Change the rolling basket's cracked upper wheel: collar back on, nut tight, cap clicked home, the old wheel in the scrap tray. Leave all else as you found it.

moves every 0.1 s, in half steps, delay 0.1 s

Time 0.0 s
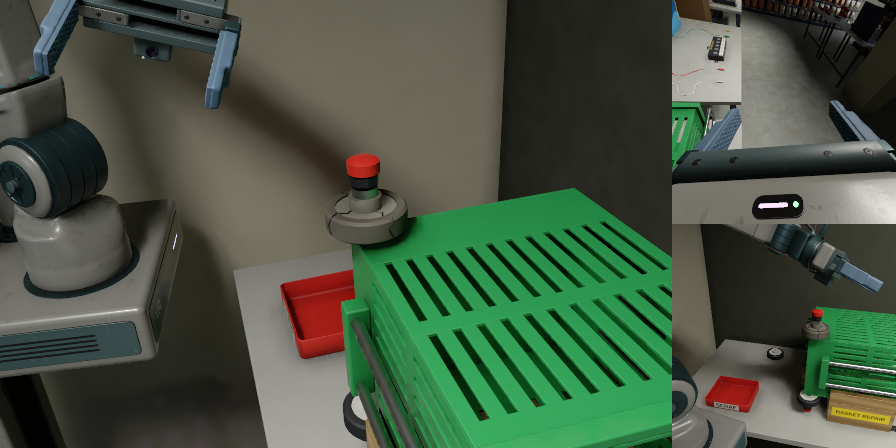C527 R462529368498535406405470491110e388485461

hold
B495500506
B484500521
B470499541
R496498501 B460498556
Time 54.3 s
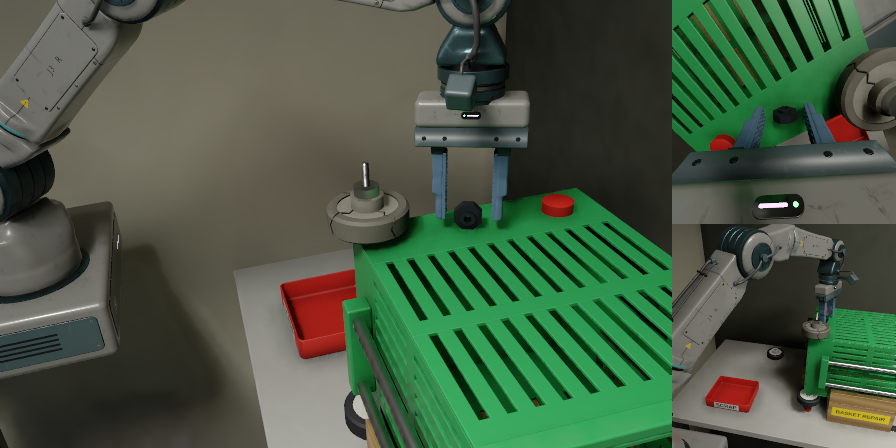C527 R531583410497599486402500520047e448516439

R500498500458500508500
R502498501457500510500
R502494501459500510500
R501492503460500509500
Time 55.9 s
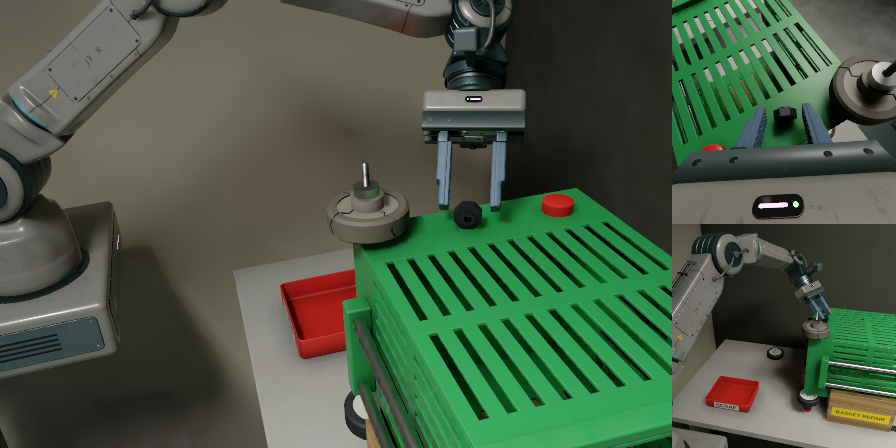C527 R531582411486571431402500520043e454522460

R501510502
hold
hold
R500500500500500500460
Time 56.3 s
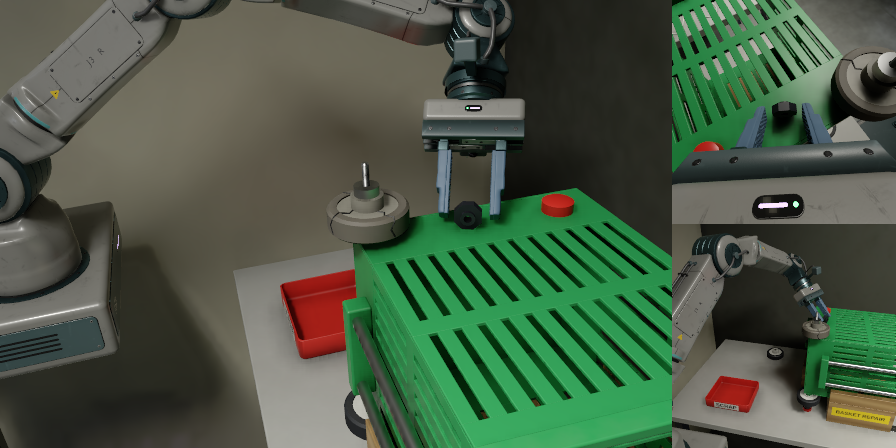C527 R532584411486571431402500520043e454522460

R500500500500500500460
R500500500500500500462
hold
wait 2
R498490499502500501500
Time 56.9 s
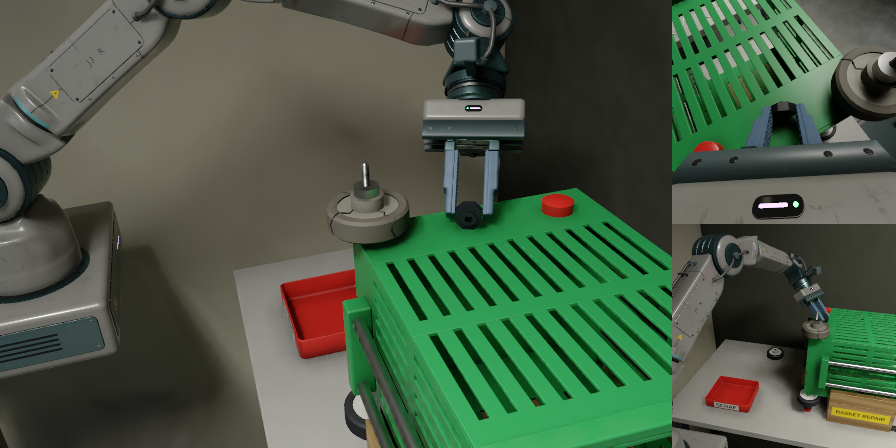C527 R532584411486571431402500520029e454522460

R498480499506500500500
R498478499520500496500
R499484497531500493500
R499492497540500493500
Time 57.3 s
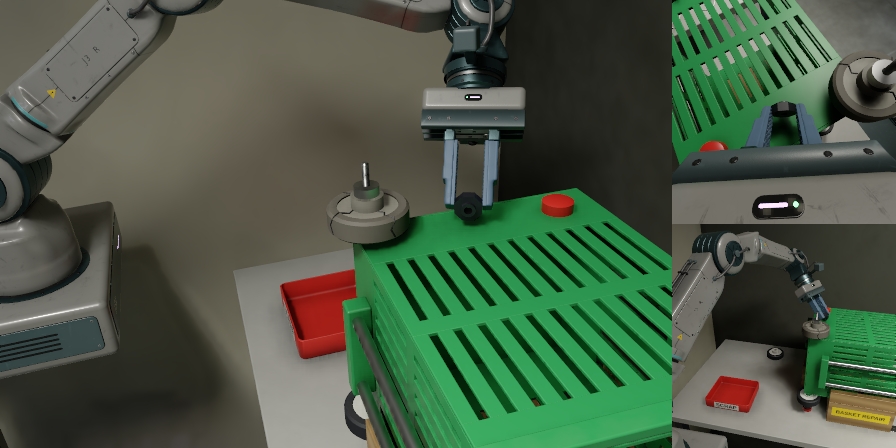C527 R531580411488579439402500520029e452519456

R499498497542500492500
R500500500542500492500
R498500499540500491500
R499502502540500491500
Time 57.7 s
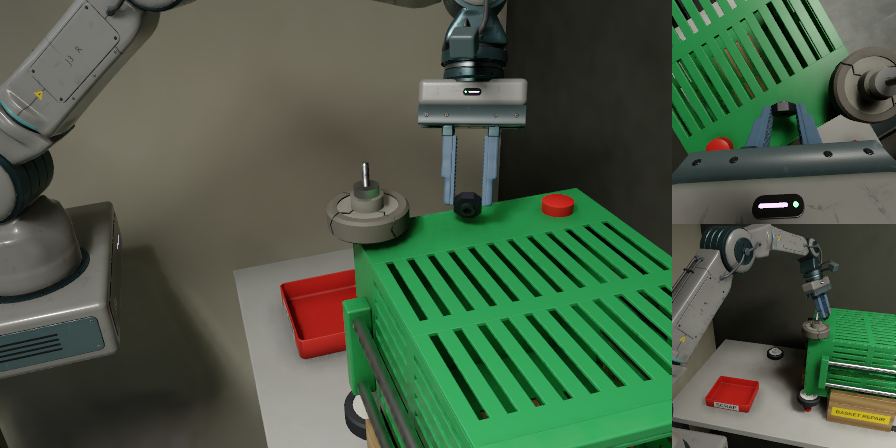C527 R531580411493593464402500520029e449517447

R499502502542500492500
R499502502542500492500
R500502500542500492500
R499502502542500492500
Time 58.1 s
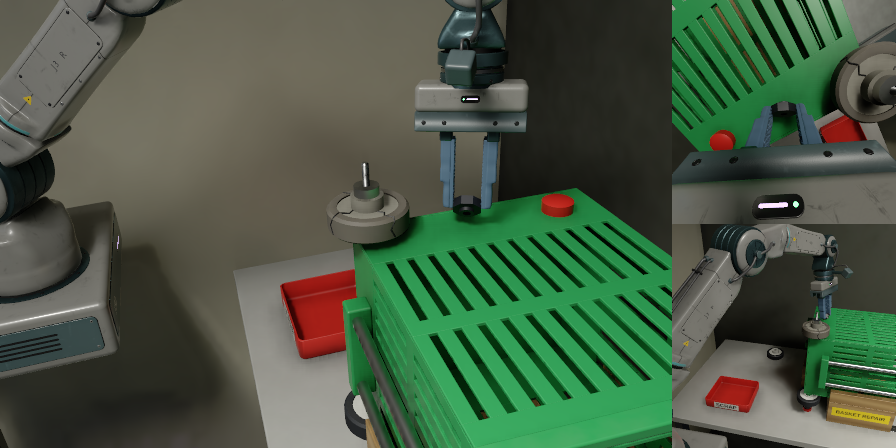C527 R531580411498600491402500520029e447516437

R498502501542500492500
R497500501540500491500
R499498502540500491500
R499498502542500492500
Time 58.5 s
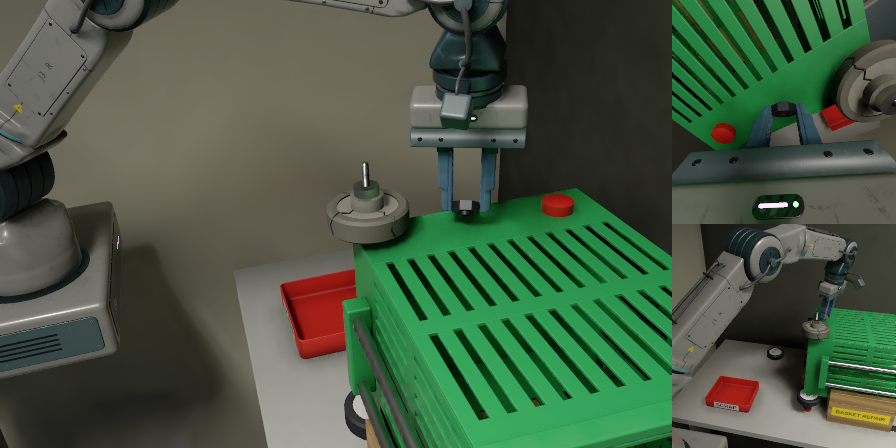C527 R531580412504598519402500519029e445518427

R500500500542500492500
R498500499542500492500
R498498499542502492500
R498500499542502492500
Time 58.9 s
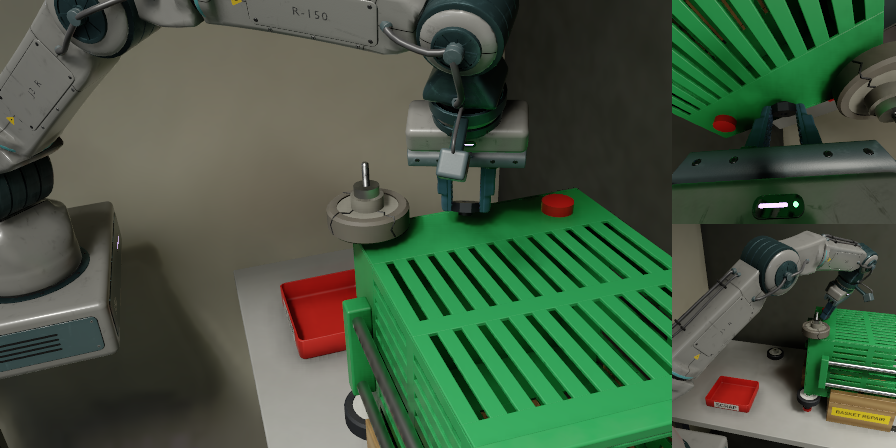C527 R531580412509588547402500520029e444522416

R500502500540500491500
R500510500536500492500
R500516500531500493500
R498520499
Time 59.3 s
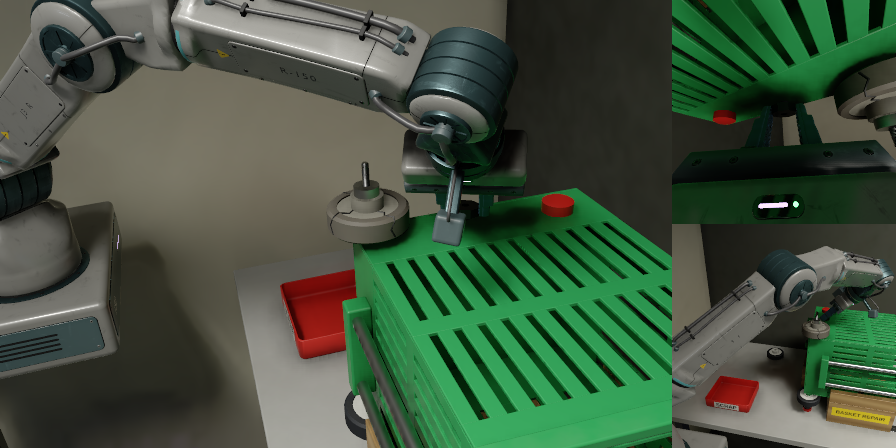C527 R531582412514573567402500520029e443528408

R498520499507500498500
R499512504
R499506502
hold
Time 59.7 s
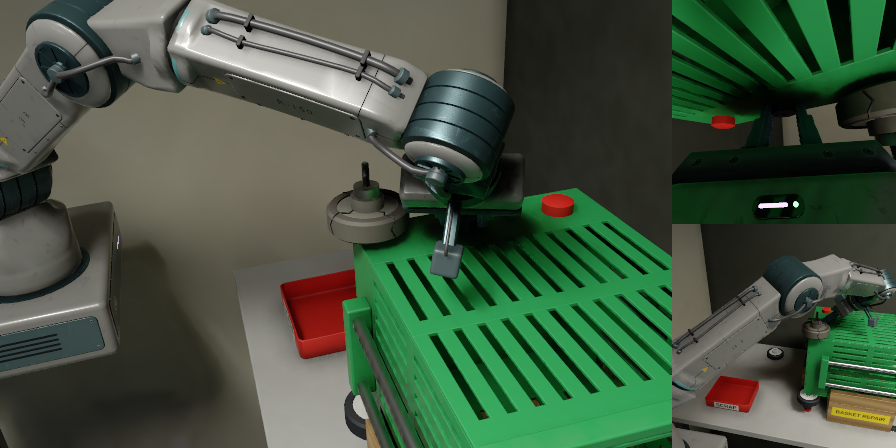C527 R530584412515570569402501520029e442529406

hold
R500504500499500502515
hold
hold
hold
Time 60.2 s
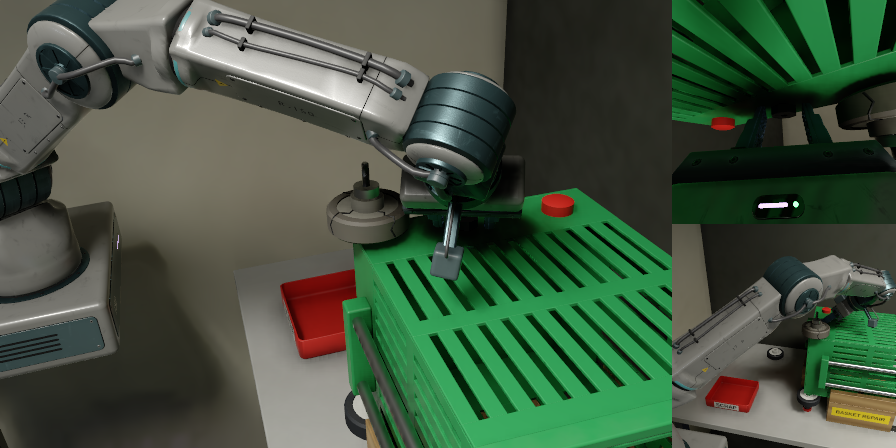C527 R530585412514571569402500520044e443530406

R500490500
R500478500
R497458501496498499500
R492438500489492496500
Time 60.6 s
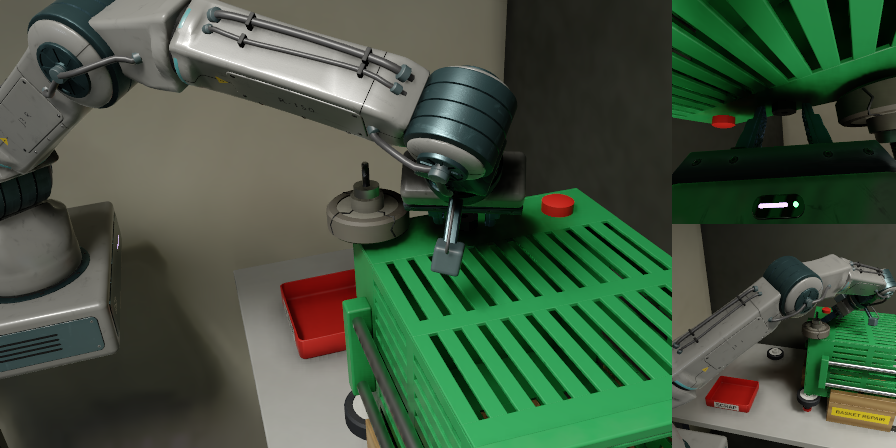C527 R530582411514571569402500520044e442529407

R485432500479488494500
R479444500473484492500
R477460499469482491500
R478472497468480490500
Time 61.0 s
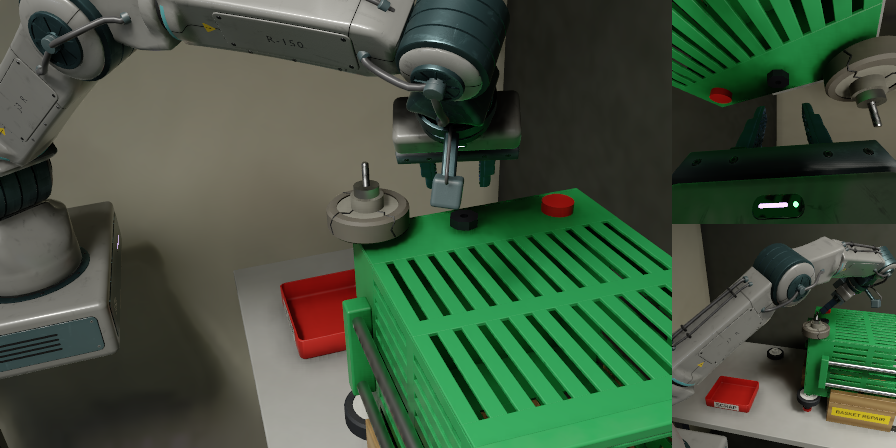C527 R527570411512580559401507511044e439520412

R478480497466480489500
R475484499466480489500
R476486497466480489500
R478488497468480490500
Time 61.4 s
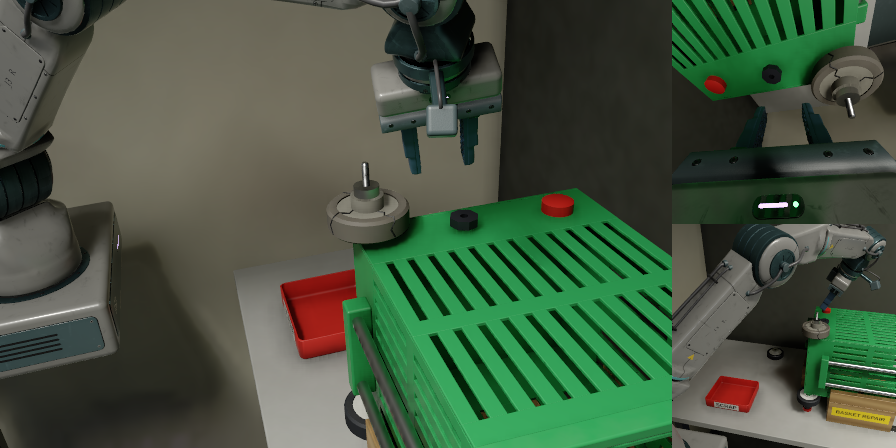C527 R523566411511591541401515495044e433511420

R480490498468480490500
R478490497466480489500
R478490497466480489500
R478490497466480489500
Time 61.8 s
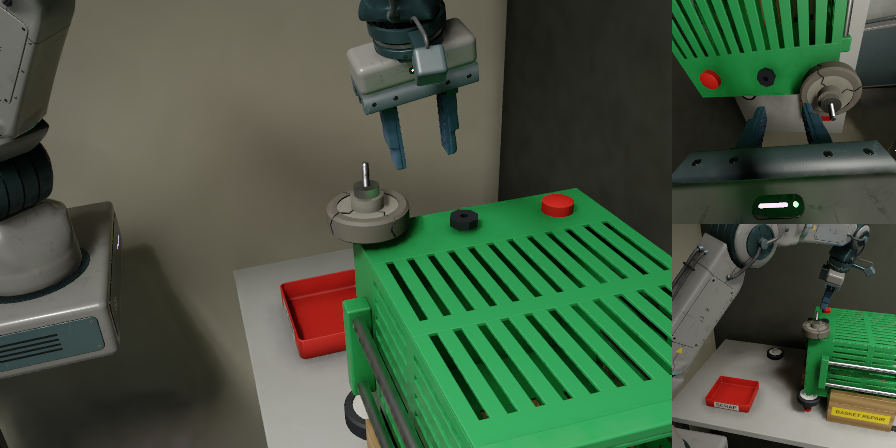C527 R518564410514597521404518477044e426502427

R480492498466480489500
R480490496466480489500
R480488498468480490500
R480490498467480492500
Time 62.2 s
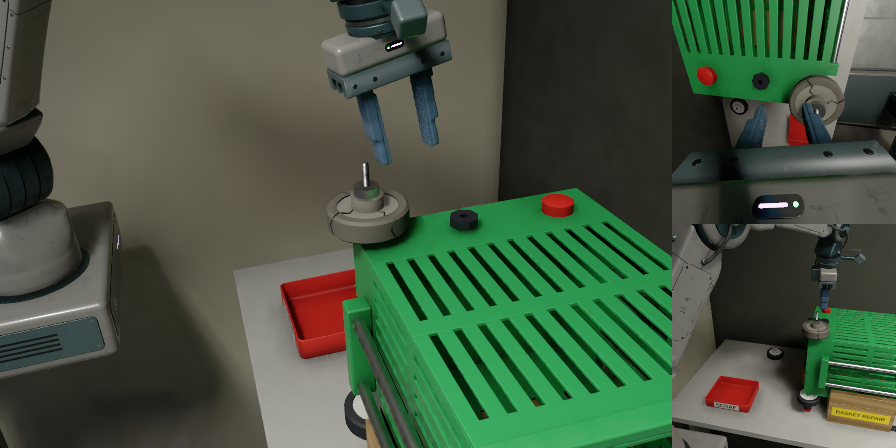C527 R514562410520598500410518460044e417495434

R480490498465480491500
R480488498466480489500
R480488498466480489500
R480488496468482490500
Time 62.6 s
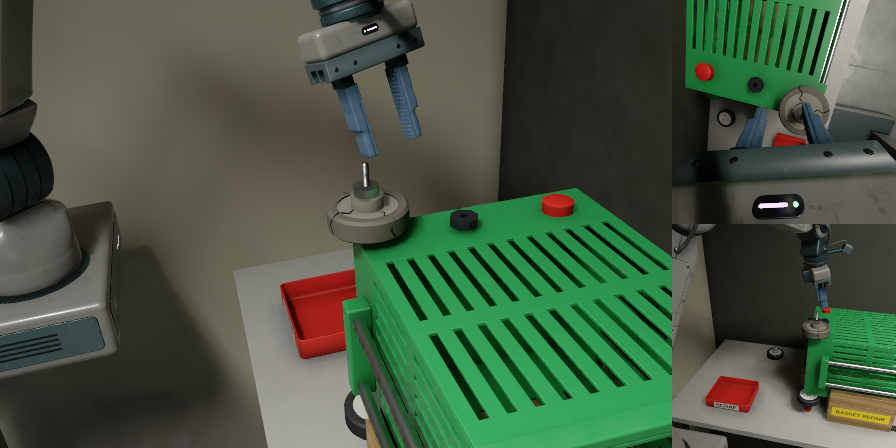C527 R510560410527594481418512444044e408490442

R482492497468482490500
R482498499468480490500
R484508499471482491500
R489516501479488494500
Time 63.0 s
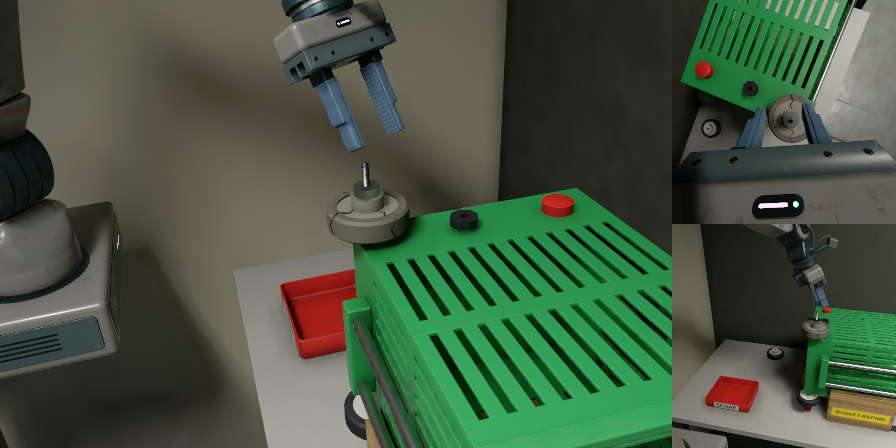C527 R507559409537586464427503432044e400487447

R496518501489494496500
R498512499
hold
hold
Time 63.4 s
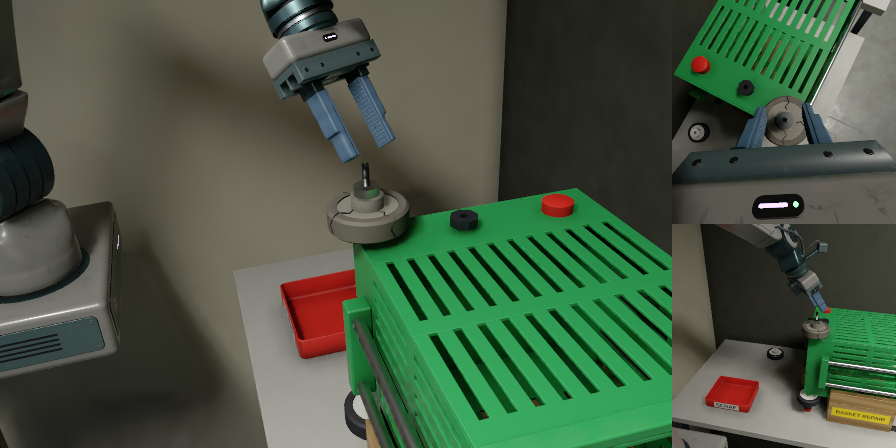C527 R506562409541582460430500429044e399487448

hold
R499510502
R499524502
R499538502
R501544503
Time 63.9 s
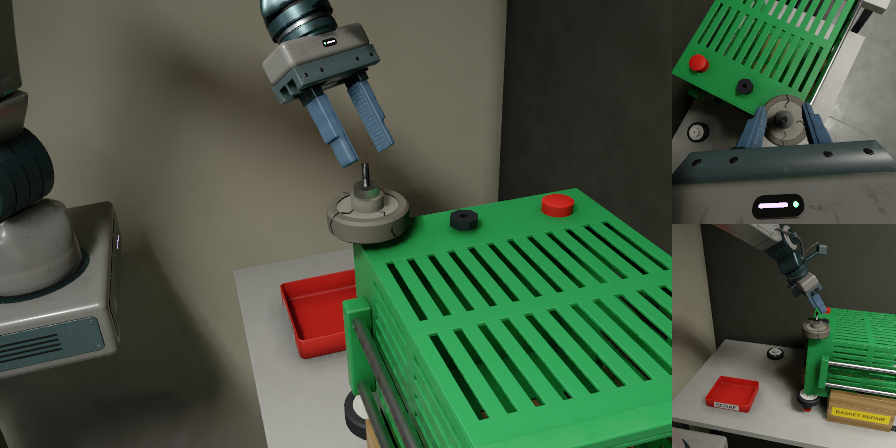C527 R505565410541582460430500429044e400487448

R499540502
R499530502
R500516500
R500506500
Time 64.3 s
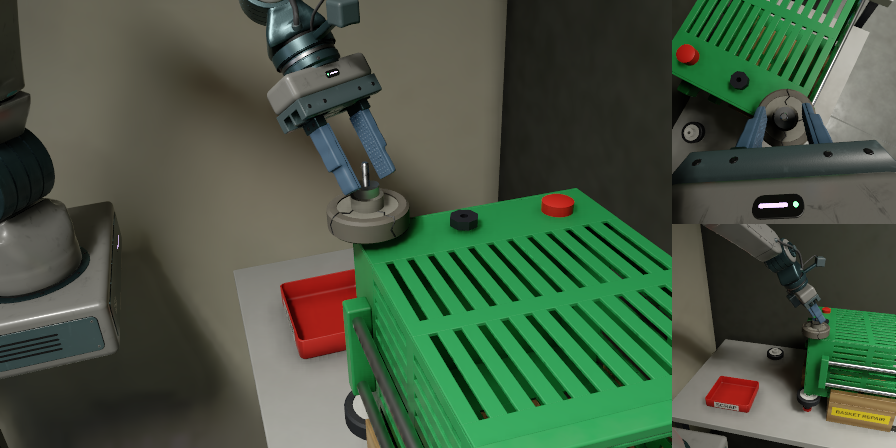C527 R505572410541582460430500429044e403488447

hold
R500500500500500500460
R500500500500500500460
R500500500500500500474
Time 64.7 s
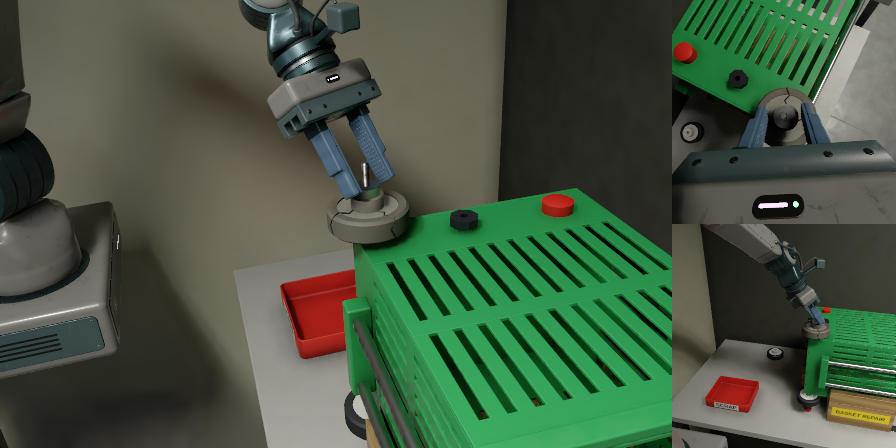C527 R506572410541582460430500429026e403488447

hold
hold
hold
hold
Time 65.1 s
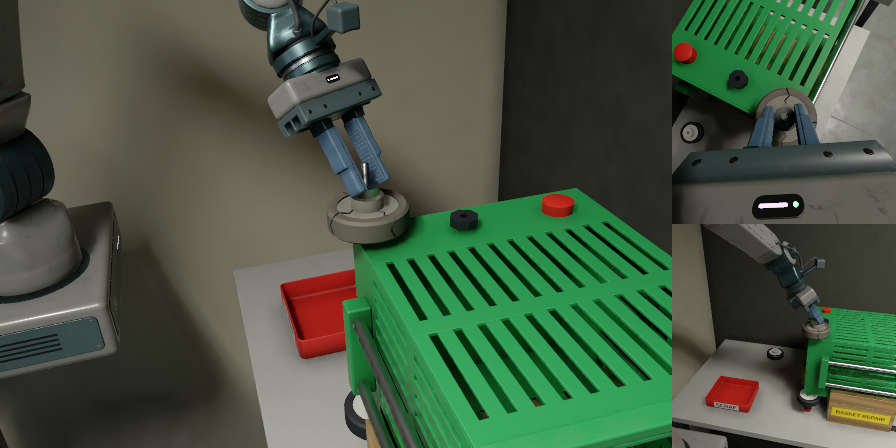C527 R506572410541582460430500429025e403488447

hold
R500488500
R500470500
R500444500
R504430501
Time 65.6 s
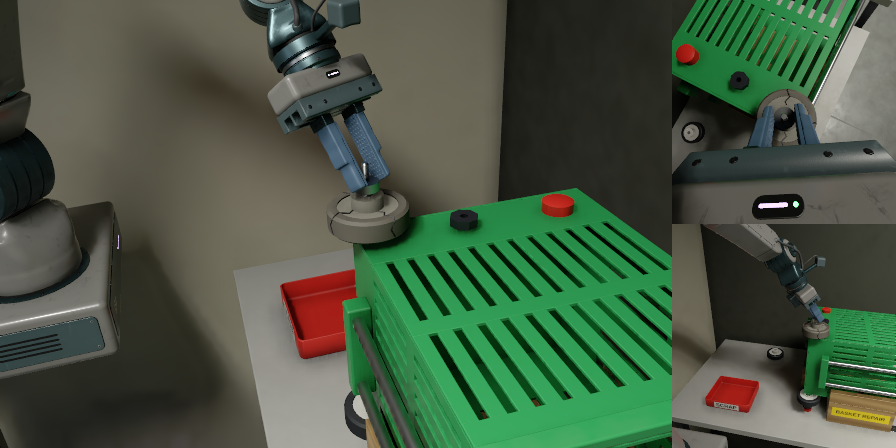C527 R506569410541582460430500429025e401487448

R522438503500498500500
R544460505
R574490506500494500500
R596506509500494500500
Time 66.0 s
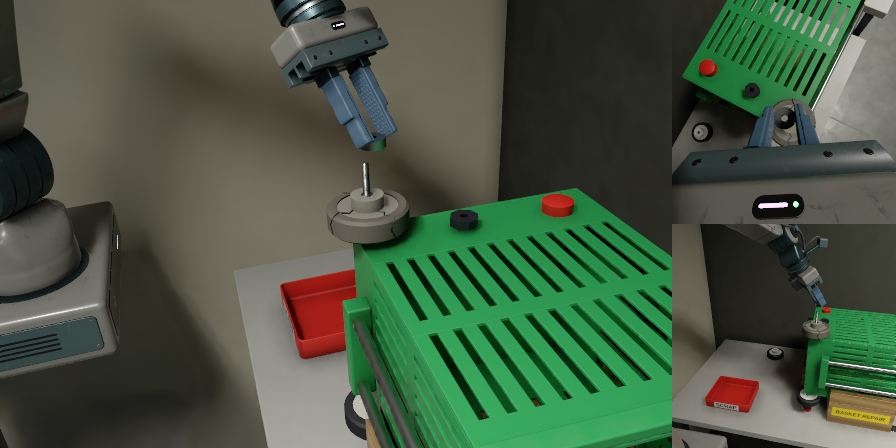C527 R511558410541582460431500428025e405489446

R608518508500492500500
R612526511500492500500
R601542510499492497500
R587556510499492497500
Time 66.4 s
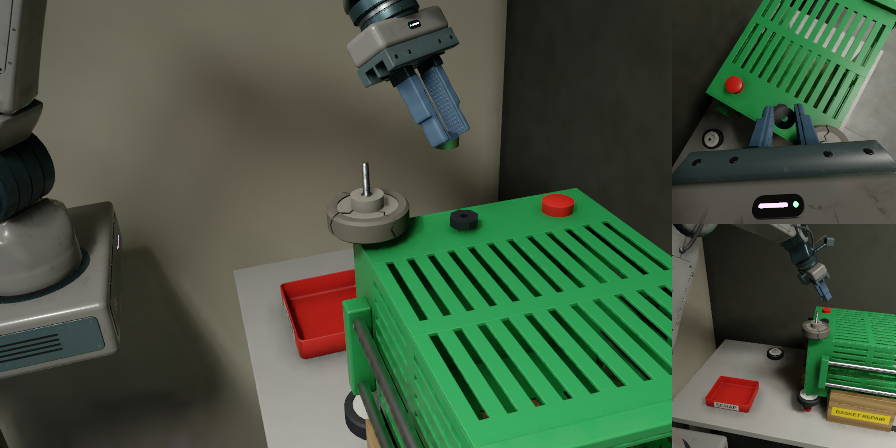C527 R532562412542583463435500424025e424497442

R563572505
R543578503
R523576501501498498500
R511564504
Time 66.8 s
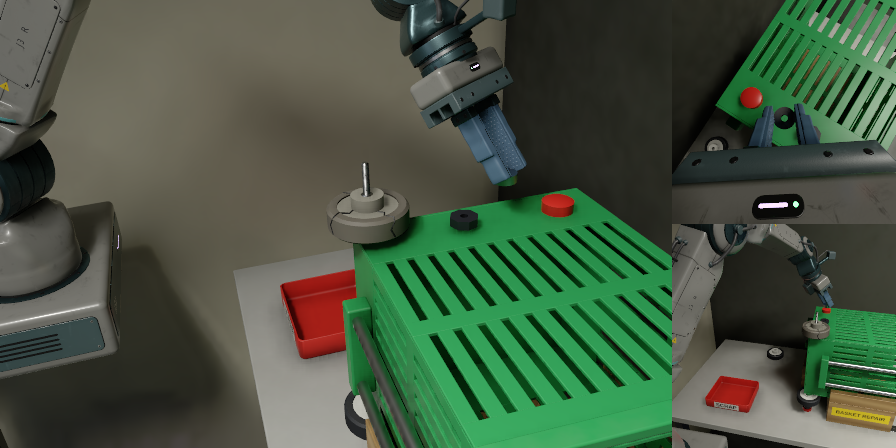C527 R544577413544582464437500423025e435504440

R502544501
R500526500
R500512500
R500504500
